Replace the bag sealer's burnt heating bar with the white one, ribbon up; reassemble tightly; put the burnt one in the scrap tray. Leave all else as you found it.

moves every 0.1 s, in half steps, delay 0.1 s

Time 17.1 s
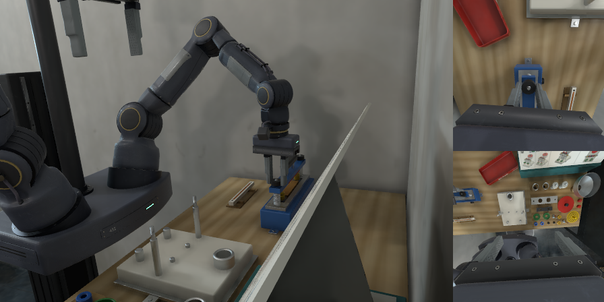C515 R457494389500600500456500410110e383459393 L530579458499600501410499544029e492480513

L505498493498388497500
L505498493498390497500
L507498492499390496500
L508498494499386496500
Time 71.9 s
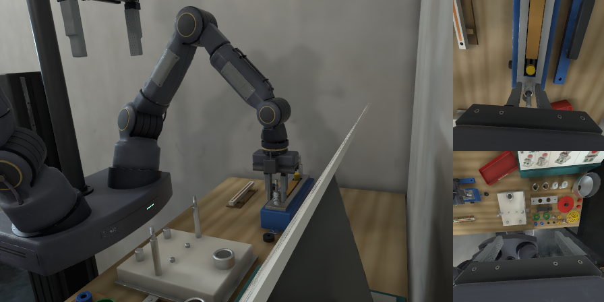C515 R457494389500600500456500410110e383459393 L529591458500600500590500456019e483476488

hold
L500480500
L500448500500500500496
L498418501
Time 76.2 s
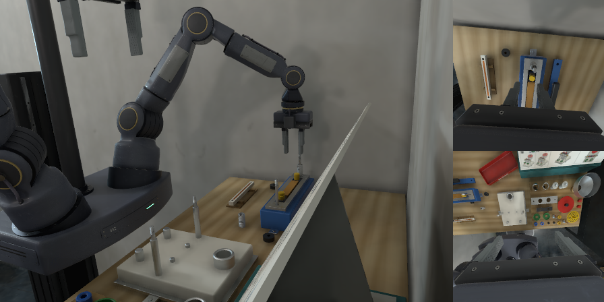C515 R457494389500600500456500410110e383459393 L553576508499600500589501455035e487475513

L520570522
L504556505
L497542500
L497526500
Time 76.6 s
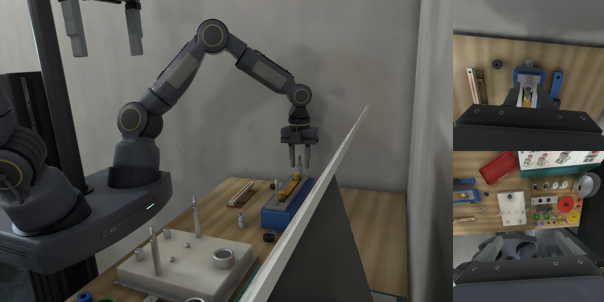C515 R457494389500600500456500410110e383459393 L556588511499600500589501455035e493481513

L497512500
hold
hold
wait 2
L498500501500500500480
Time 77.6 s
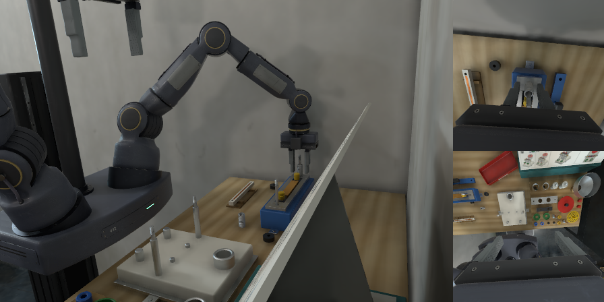C515 R457494389500600500456500410110e383459393 L556591511500600500589500455028e495483513

hold
hold
hold
L497478500499500498496
L497446500
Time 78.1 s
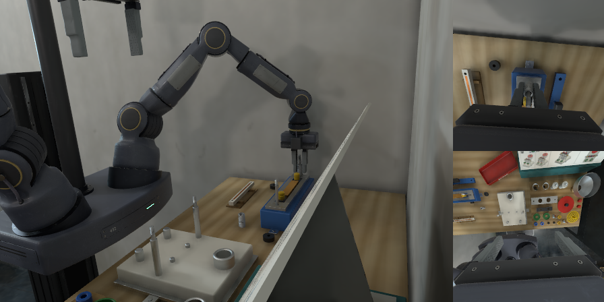C515 R457494389500600500456500410110e383459393 L556591511500600500589500455019e495483512

L497418500
L498402501
L490416503
L475450507
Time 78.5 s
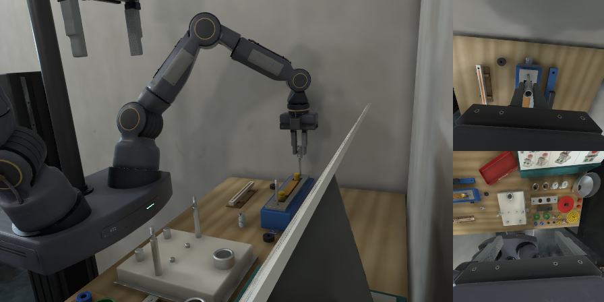C515 R457494389500600500456500410110e383459393 L555571511501600499589499455018e486475514

L457496511
L444534514
L440558517
L440568517
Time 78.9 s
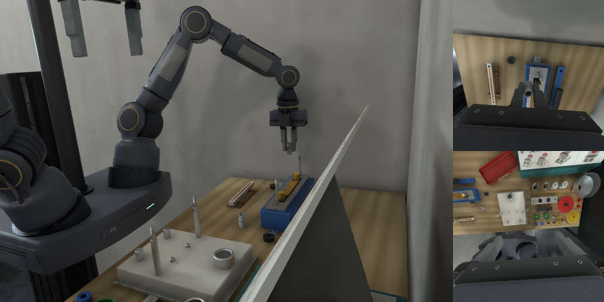C515 R457494389500600500456500410110e383459393 L546575513500600500589500455018e482472516

L444572516
L450576514
L457578511
L469576506
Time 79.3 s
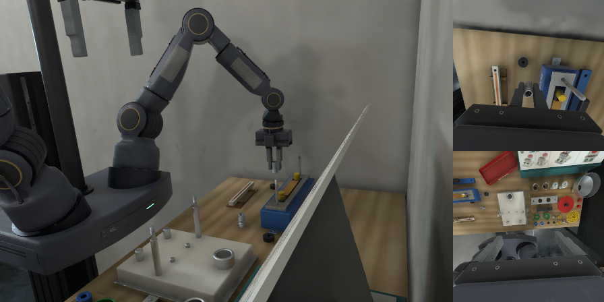C515 R457494389500600500456500410110e383459393 L535591517500600499589500455018e483473518

L479566506
L490552503
L497534500
L499524498
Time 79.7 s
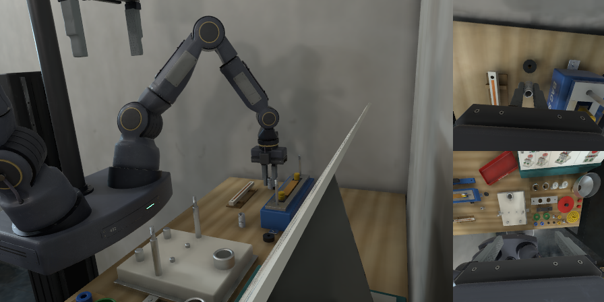C515 R457494389500600500456500410110e383459393 L532605518500600500589500455018e490479517

L499512498
L497504500
L498500501500500500517
hold
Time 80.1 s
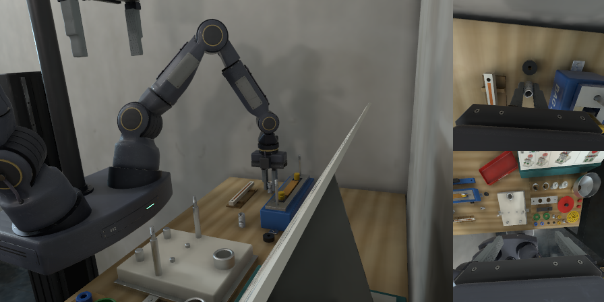C515 R457494389500600500456500410110e383459393 L532607518500600499589500455018e492481517

hold
hold
hold
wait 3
L497466500e479482506
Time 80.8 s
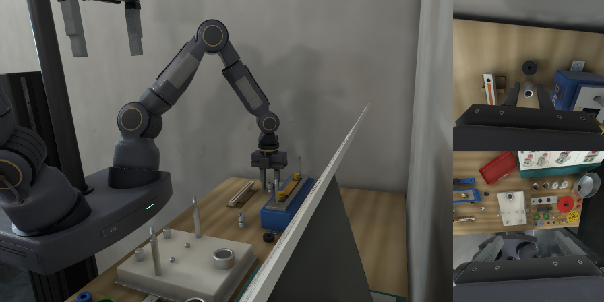C515 R457494389500600500456500410110e383459393 L532607518500600500589500455035e492481517

L497438500e461466508
L497444500e465470505
L499460496500500500535e479480499
L507452477e478480492
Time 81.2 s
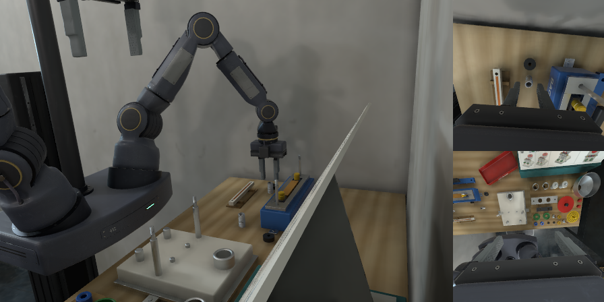C515 R457494389500600500456500410110e383459393 L532597518500600500589500455035e486476518

L515438452e473478483
L522448429e486488470
L526472413e506502459
L528492406e521512453
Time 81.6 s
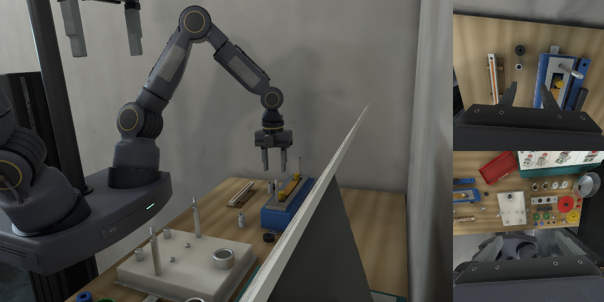C515 R457494389500600500456500410110e383459393 L537586503500600500589500455063e482472512

L529508408e529520449
L523524420500500500500e533528451
L517536435
L509538467
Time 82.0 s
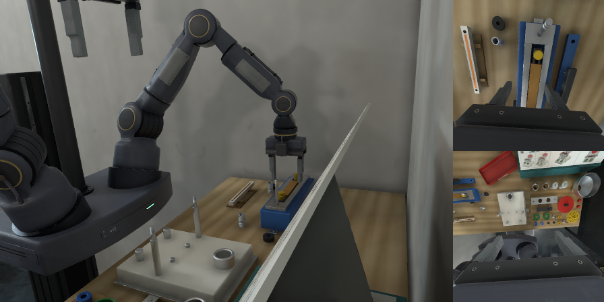C515 R457494389500600500456500410110e383459393 L542591486500600500589501455070e489477502

L503532490
L497518500
hold
hold
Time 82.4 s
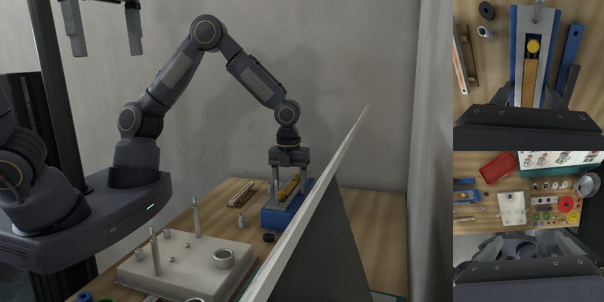C515 R457494389500600500456500410110e383459393 L542596484500600500589500455070e491480500

L498498501
hold
hold
hold
L498500501500500500477
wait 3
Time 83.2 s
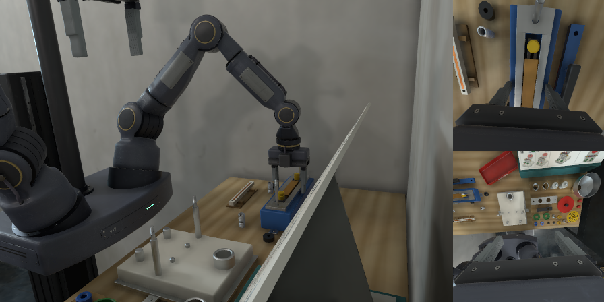C515 R457494389500600500456500410110e383459393 L543596484500600500589500455070e491480500

hold
hold
hold
hold
L497484500
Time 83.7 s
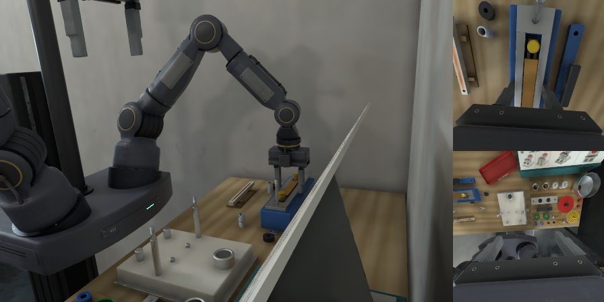C515 R457494389500600500456500410110e383459393 L543596484500600500589500455056e491480500

L497460500
L500438500
L498428501
L498426501
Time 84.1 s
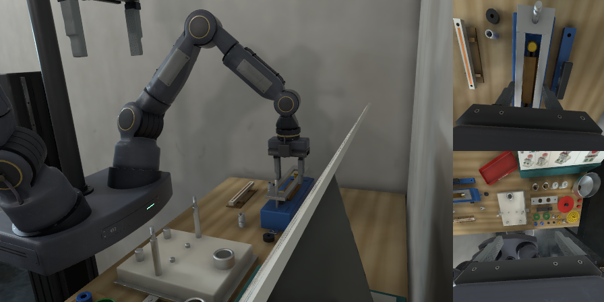C515 R457494389500600500456500410110e383459393 L542585484500600500589500455056e486475502

L500424500
L485440507
L459464520
L435492531
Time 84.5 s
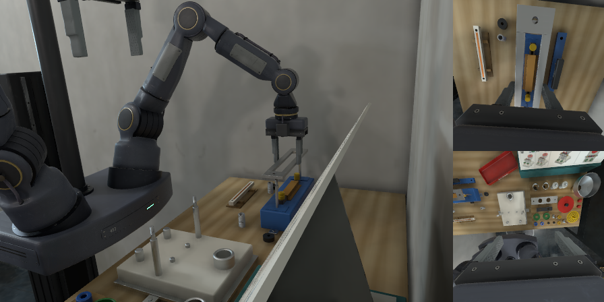C515 R457494389500600500456500410110e383459393 L539573486500600500589500455056e478469507

L420516538
L411532543
L410538544
L412542544
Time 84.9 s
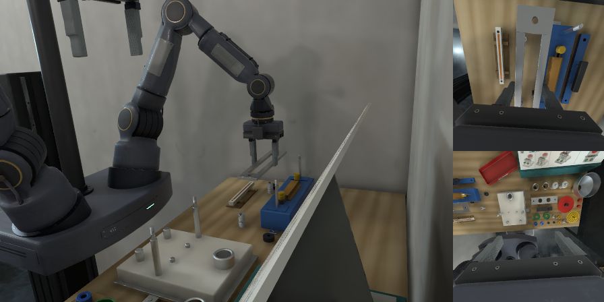C515 R457494389500600500456500410110e383459393 L523578494500600500589500455056e471465512

L414544540
L414546540
L417546540
L420548541
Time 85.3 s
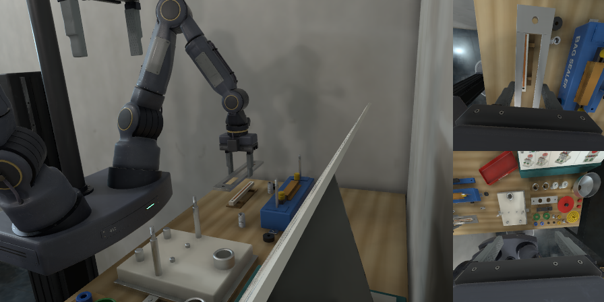C515 R457494389500600500456500410110e383459393 L503589504500600500589500455056e466463518

L417554540
L426554536
L437552530
L458546521
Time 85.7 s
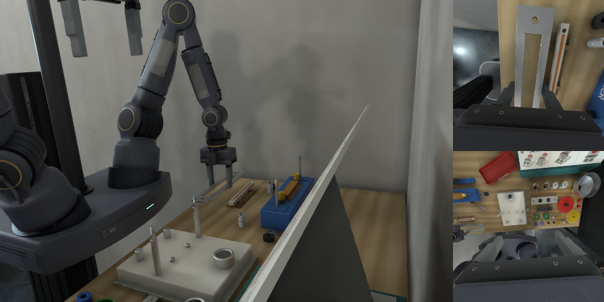C515 R457494389500600500456500410110e383459393 L489600511500600500589500455056e470465517

L479542509
L494534502
L498522501
L498512501
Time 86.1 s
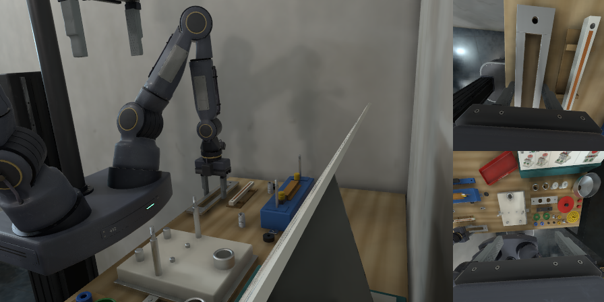C515 R457494389500600500456500410110e383459393 L485609513500600500589500455056e481471514

L497504500
L499500498500500500515
hold
hold
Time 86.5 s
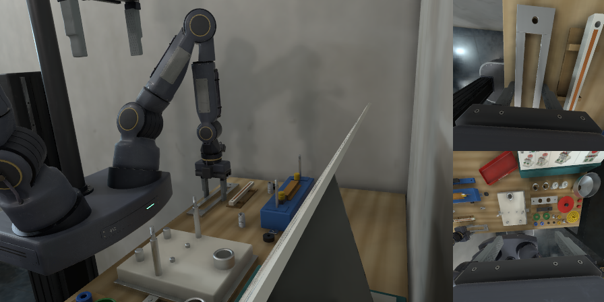C515 R457494389500600500456500410110e383459393 L485610513500600500589500455056e484473514

L498498501
hold
hold
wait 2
L498486501
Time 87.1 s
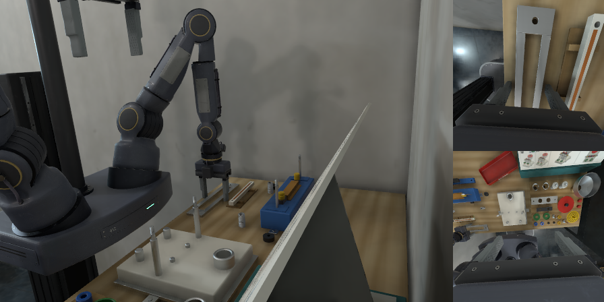C515 R457494389500600500456500410110e383459393 L485610513500600500589500455071e484473514

L503472498502500499468
L527454486
L554444472e441464516
L577448462e463480514
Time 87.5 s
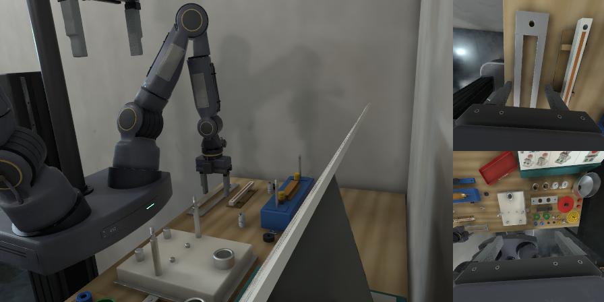C515 R457494389500600500456500410110e383459393 L488605512500600500589500455071e477468514

L589458457e493494498
L594466454e512504486
L597472451e524512479
L597476451e531518475
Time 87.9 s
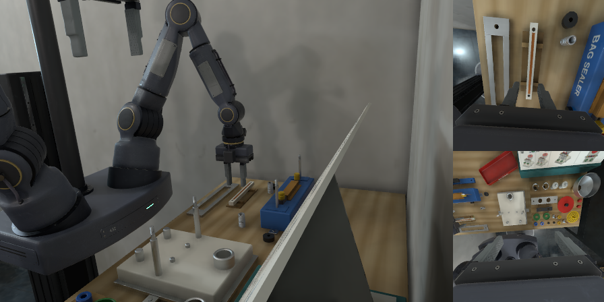C515 R457494389500600500456500410110e383459393 L509594501500600501589500455039e475467513

L595478452e536520471
L598482453
L597488451
L586498457
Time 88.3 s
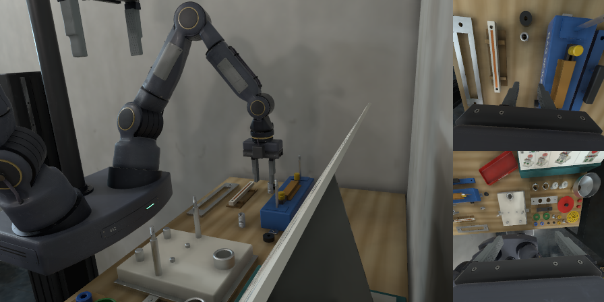C515 R457494389500600500456500410110e383459393 L527590492500600501589501455039e481471508

L571510467499500498500
L541524480
L511530494
L498520501
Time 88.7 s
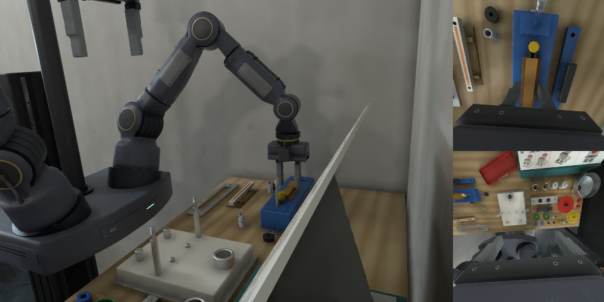C515 R457494389500600500456500410110e383459393 L543593484500600500589501455039e490479502

hold
hold
hold
hold
L498498501500500500481
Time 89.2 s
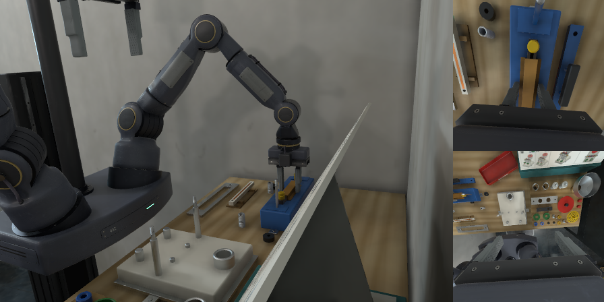C515 R457494389500600500456500410110e382459393 L543595484500600500589500455039e491480502

hold
hold
hold
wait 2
L497488500
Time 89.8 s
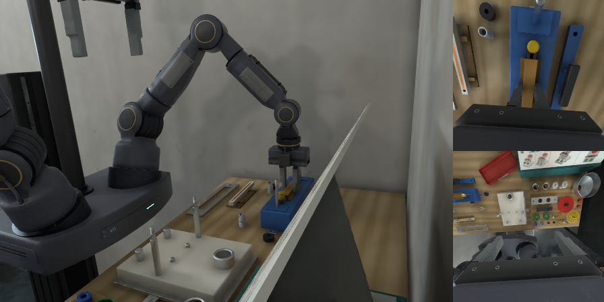C515 R457494389500600500456500410110e383459393 L543595484500600500589500455023e491480502

L497470500500500500495
L483464508
L456474522
L432498534
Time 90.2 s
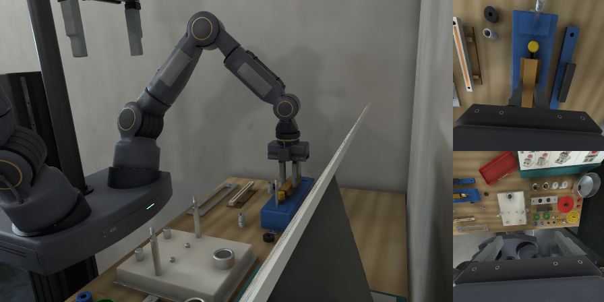C515 R457494389500600500456500410110e383459393 L541591485500600500589500455023e488477503

L417524540
L417548540
L435566531
L458566521
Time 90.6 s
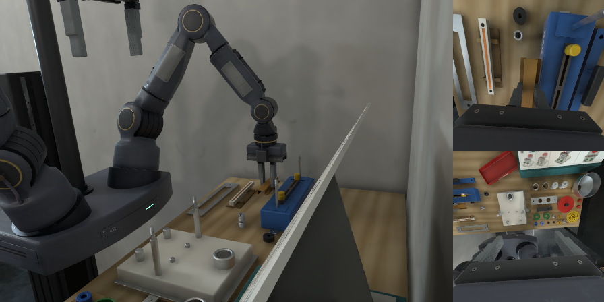C515 R457494389500600500456500410110e383459393 L525595493500600500589500455023e483472507

L482552509
L494536502
L499524498
L498514501
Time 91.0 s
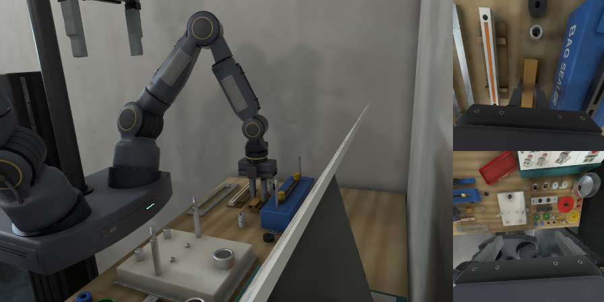C515 R457494389500600500456500410110e383459393 L520607495500600500589500455023e489477505

L498506501
L498500501500500500515
hold
hold
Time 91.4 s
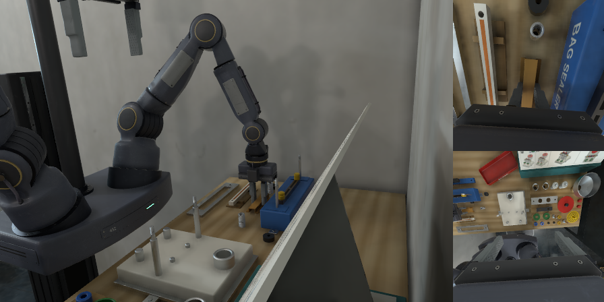C515 R457494389500600500456500410110e383459393 L520609496500600500589500455023e490479505

hold
hold
hold
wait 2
L499482498
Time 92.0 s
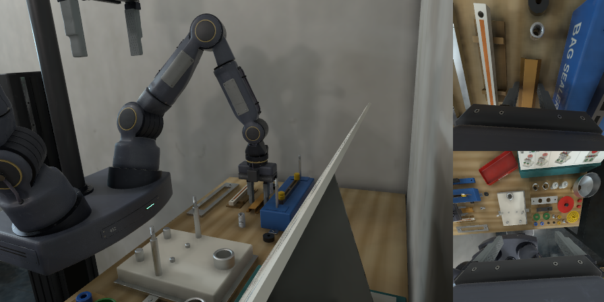C515 R457494389500600500456500410110e383459393 L520609496500600500589500455038e490479505

L500462500499500498496
L512436503
L529416508500500500500
L554416513
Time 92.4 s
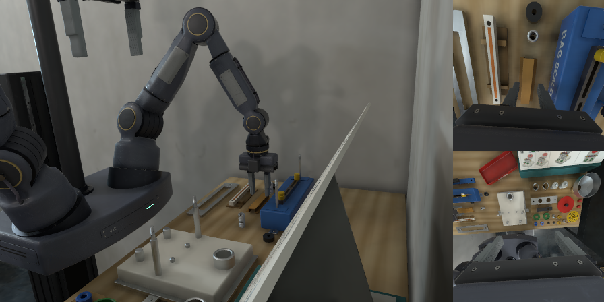C515 R457494389500600500456500410110e383459393 L522599496500600500589499455037e485474507

L573432518
L590452520
L595468519
L585490520
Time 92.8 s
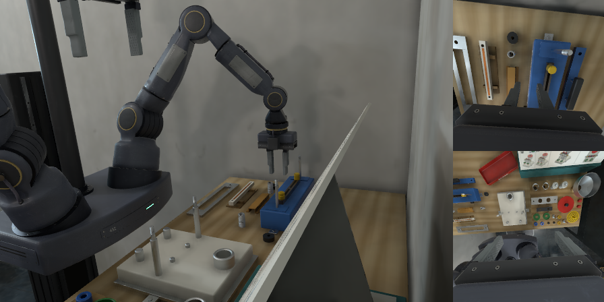C515 R457494389500600500456500410110e383459393 L540586500500600500589500455034e483472511

L566510516
L539526510
L511532504
L498526501
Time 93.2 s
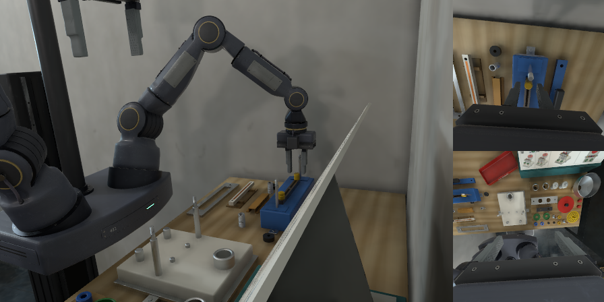C515 R457494389500600500456500410110e383459393 L552590502500600500589500455034e492480510

L497520500
hold
L497502500
hold
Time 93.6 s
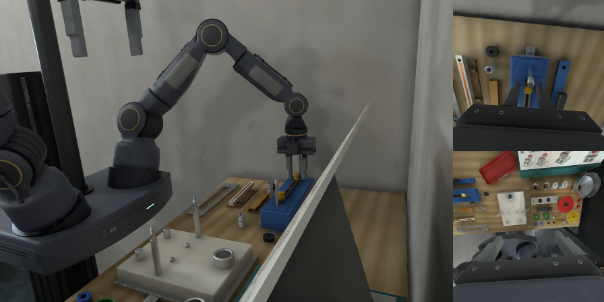C515 R457494389500600500456500410110e383459393 L552593502500600500589500455034e493482510

hold
hold
L498498501500500500466
hold
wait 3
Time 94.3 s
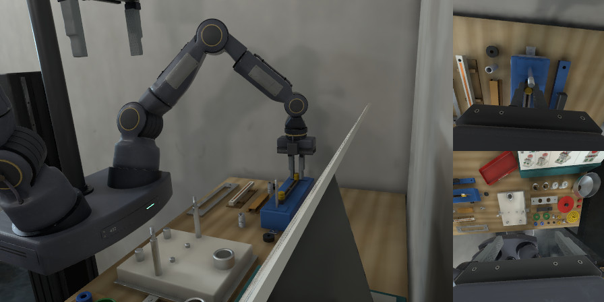C515 R457494389500600500456500410110e383459393 L552593502500600500589500455017e493482510

hold
L497496500e501500507
L497490500
L497484500
L497478500
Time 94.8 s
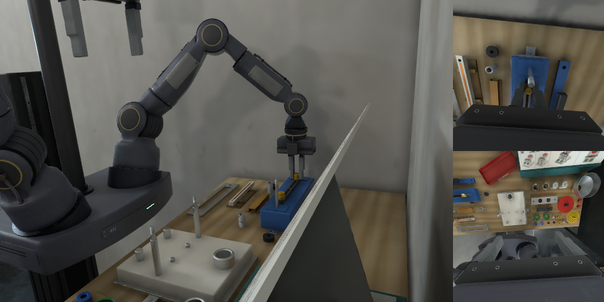C515 R457494389500600500456500410110e383459393 L552593502500600500589500455017e493482511

L497476500
L499484498
L484488492
L454490483
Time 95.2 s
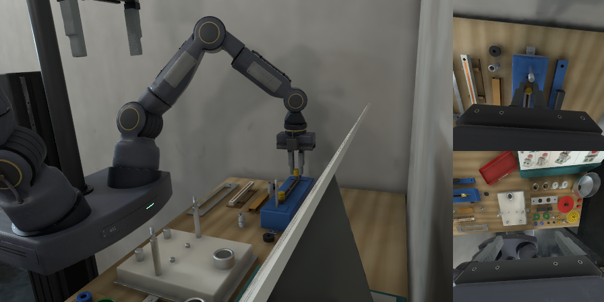C515 R457494389500600500456500410110e382459393 L552589502500600500589500455017e492480511

L425496473
L410506467
L402514463
L403520465
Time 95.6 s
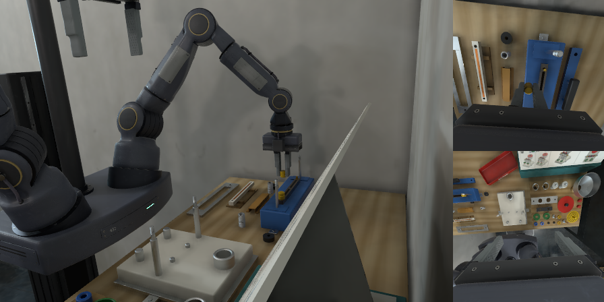C515 R457494389500600500456500410110e382459393 L538589497500600500589500455017e484473510

L402524463
L405524464
L402526463
L406530465
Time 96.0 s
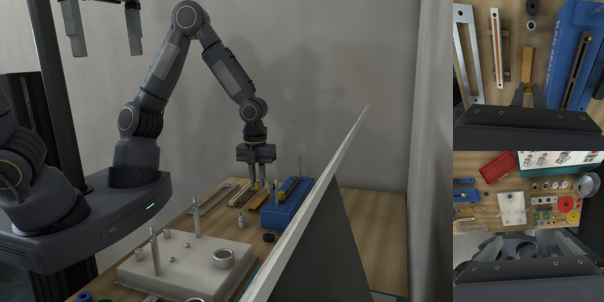C515 R457494389500600500456500410110e383459393 L517594489500600500589500455017e478469506

L413536467
L425538473
L448538483
L477538493
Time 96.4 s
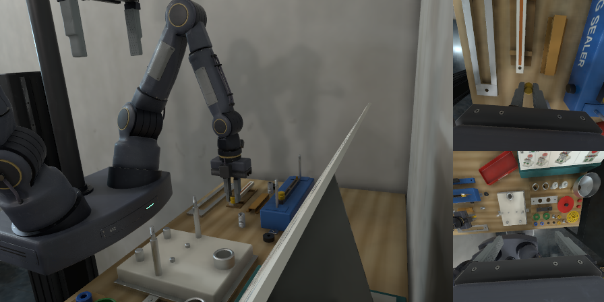C515 R457494389500600500456500410110e383459393 L498601482500600500589500455017e477469497

L494534499
L500526500
L500516500
hold
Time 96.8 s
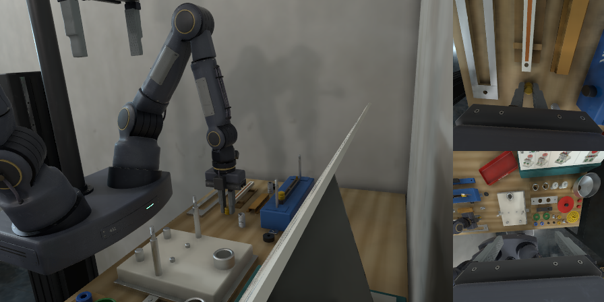C515 R457494389500600500456500410110e383459393 L496609481500600500589500455017e482474490

L498500501500500500517
hold
hold
hold
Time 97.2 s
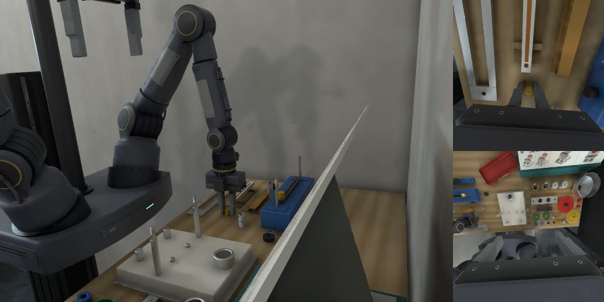C515 R457494389500600500456500410110e383459393 L496610481500600500589500455030e482474490

hold
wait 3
L498476501
L502454499
L519442492
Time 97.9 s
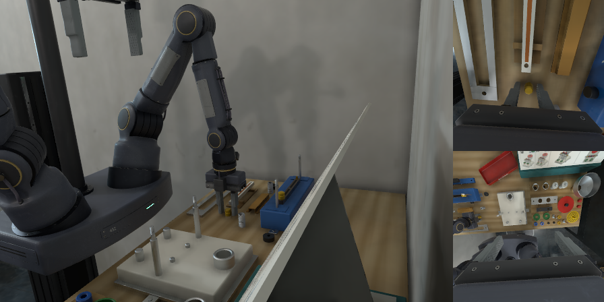C515 R457494389500600500456500410110e383459393 L496608481500600500589500455034e481473491

L543442484e471476538
L563446476
L573452473
L577456472
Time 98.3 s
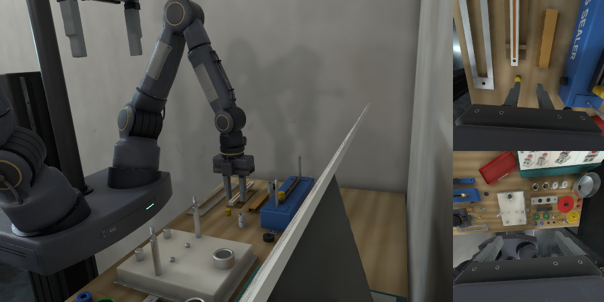C515 R457494389500600500456500410110e383459393 L504596478500600500589500455034e475468499

L580460469
L583466470
L582474468
L570490472
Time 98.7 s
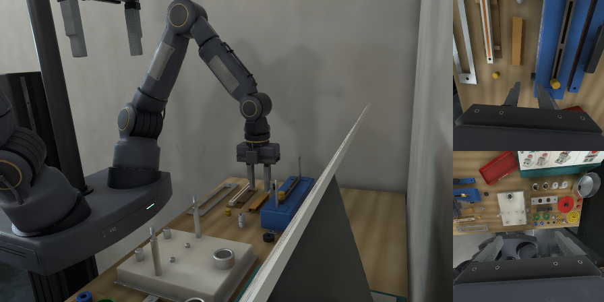C515 R457494389500600500456500410110e383459393 L524587470500600500589500455034e479471496

L552506482
L528520490
L508530497
L498528501
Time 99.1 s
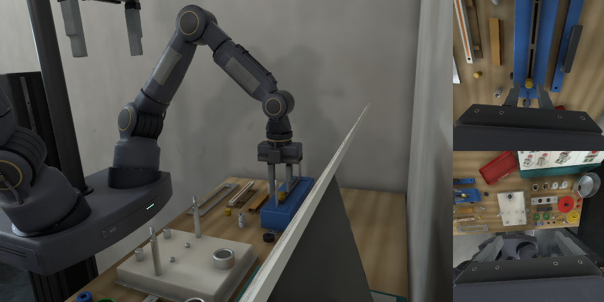C515 R457494389500600500456500410110e383459393 L534588466499600500589501455034e484475493

L498520501
L498510501
hold
hold
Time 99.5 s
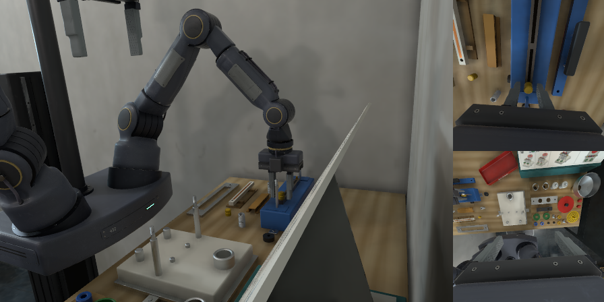C515 R457494389500600500456500410110e383459393 L534593466500600500589500455034e486477492

hold
hold
L498498501500500500466
hold
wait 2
